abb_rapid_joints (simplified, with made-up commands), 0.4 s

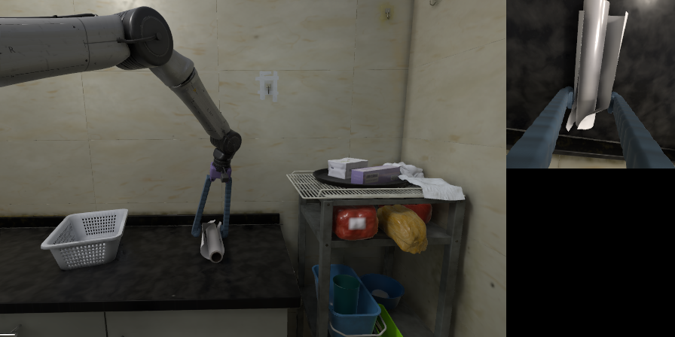R joints 73 67 64 26 44 124, 423 -876 38, 33 -4 -94, 55 82 16, 84. Torso joints 208. Camera -461 -223 489, 69 -71 -17, -72 -69 -1
MoveAbsJ [73.3,66.6,64.1,25.7,44.2,124.4], v10, fine, tool0;
g_MoveTo 84.5;
Set_torso [207.6];

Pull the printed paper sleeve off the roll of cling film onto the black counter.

MoveAbsJ [74.9,67.7,62.9,31.1,46.2,119.7], v60, fine, tool0;
